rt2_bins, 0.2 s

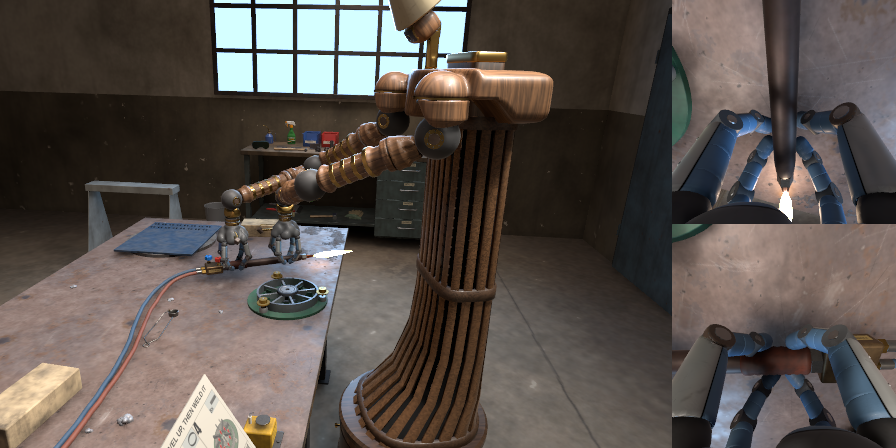R 711 -324 797, 1 1 -100, 84 -53 0, 40, tips 0 -35 177, 26 -10 174, -9 25 175, -27 8 174. L 493 -376 796, -1 0 -100, 84 -54 -1, 35, tips 0 30 177, 24 -6 176, 5 -25 176, -27 5 175. Base. Camera 571 1512 1571, -15 -94 -31, -99 15 3

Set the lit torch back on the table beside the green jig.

0 128 128 116 128 130 128 222 128 128 128 128 128 128 128 128 128 128 128 128 128 127 117 127 130 128 229 128 128 128 128 128 128 128 128 128 128 128 128 128 128 128
